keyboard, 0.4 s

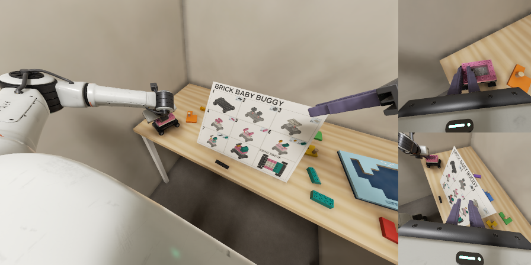R 313 217 276, -30 77 57, 88 0 47, 23. L -220 458 511, -40 76 52, 79 -1 62, 14. Base. Head 27 48. Camera 541, 0 74 67, 100 0 0

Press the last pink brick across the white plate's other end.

L> r7 w1 i1 x14
